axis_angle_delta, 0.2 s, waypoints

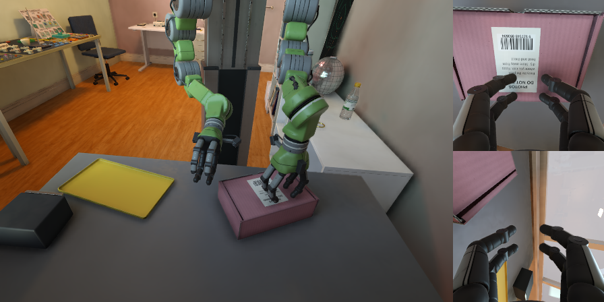R 523 -219 136, 87 -33 -38, 35 -13 93, 38, tips 18 -27 147, 18 27 147, -18 27 147, -18 -27 146. L 581 -4 98, 0 0 -100, -16 99 0, 39, tips 19 28 147, 18 -28 146, -18 -28 147, -18 28 147. Base. Camera 987 -275 541, -80 21 -57, 21 98 6

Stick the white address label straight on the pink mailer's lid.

right position: -0.1 0.0 0.0; gripper: 5.0; thumb: 0.0 -0.6 0.0; index: 0.0 0.7 0.0; middle: 0.0 0.7 0.0; ring: 0.0 -0.7 0.0
left position: -0.1 -2.1 -0.6; rotation: 0.24 0.96 0.16 0.1; gripper: 4.0; thumb: 0.0 0.0 0.0; index: 0.0 -0.1 0.1; middle: 0.0 -0.1 0.0; ring: 0.0 0.0 0.0
base: 0.0 0.0 0.0
